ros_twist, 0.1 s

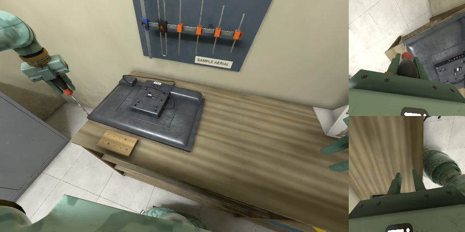R 354 -329 967, -1 1 -100, -100 0 1, 30. L 487 523 918, 4 1 -100, 68 -73 2, 35. Base. Head 11 53. Camera 182 14 1262, 59 12 -80, 20 -98 0

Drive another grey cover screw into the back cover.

right_twist: {linear: {x: 0.000, y: 0.000, z: 0.000}, angular: {x: 0.00, y: 0.00, z: 0.00}}
right_gripper: {position: 0.030}
left_twist: {linear: {x: 0.006, y: -0.008, z: 0.000}, angular: {x: -0.01, y: 0.03, z: -2.07}}
left_gripper: {position: 0.000}
cmd_vel: {linear: {x: 0.000, y: 0.000}, angular: {z: 0.00}}
head: {pan: 0.00, tilt: 0.00}
